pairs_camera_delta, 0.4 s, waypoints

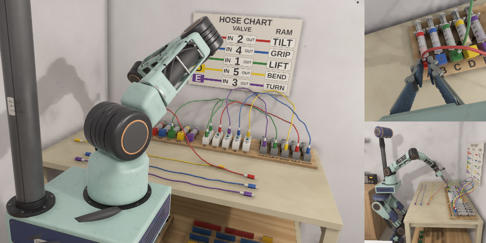R -127 -4 1332, 11 61 79, 96 15 -24, 13. Camera 1295, 7 -95 -31

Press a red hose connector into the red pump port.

position x=-1 y=+11 z=+3 grip=-13
